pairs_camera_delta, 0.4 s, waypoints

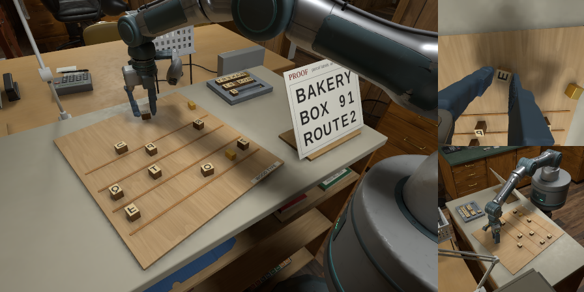R -217 -114 844, -4 75 66, 92 -23 31, 34. Base. Camera 514, 3 -75 -66

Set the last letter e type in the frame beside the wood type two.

position x=-2 y=+6 z=+5 | base forward=+0 left=+0 turn_left=+0.0
